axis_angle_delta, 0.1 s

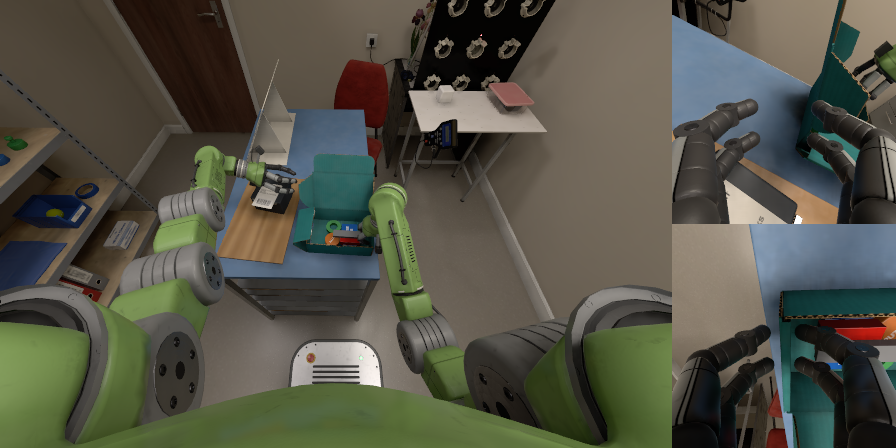R 476 -124 904, 17 -1 -99, 6 100 0, 22, tips 18 -20 146, 18 18 146, -18 18 145, -18 -18 145. L 662 161 980, 6 -91 -41, -91 -22 36, 50, tips 19 33 147, 18 -33 147, -18 -33 147, -18 33 146. Base. Head 0 57. Camera 104 1 1571, 54 0 -84, 0 -100 0

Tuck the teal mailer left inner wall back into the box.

right position: 0.0 0.1 0.0; rotation: 0.06 -1.00 0.06 0.1; gripper: 2.7; thumb: 0.0 -0.2 0.1; index: 0.0 0.4 0.1; middle: 0.0 0.4 0.1; ring: 0.0 -0.4 0.1
left position: 0.0 0.0 0.0; gripper: 5.0; thumb: 0.0 0.0 0.0; index: 0.0 -0.1 0.0; middle: 0.0 -0.1 0.0; ring: 0.0 0.1 0.0
base: 0.0 0.0 0.0
